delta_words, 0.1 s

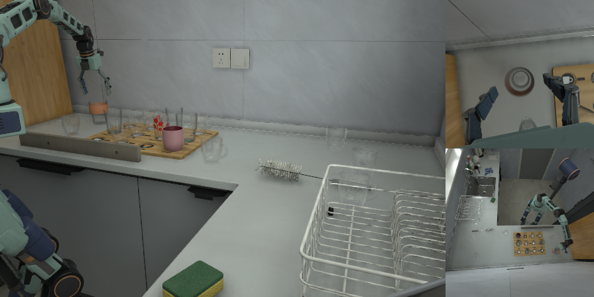R -611 286 1749, 5 97 24, 98 0 -20, 114. Base. Camera 447, 0 31 95, 100 1 0

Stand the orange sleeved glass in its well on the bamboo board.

R left 2 down 6 away 4 tipaway 1
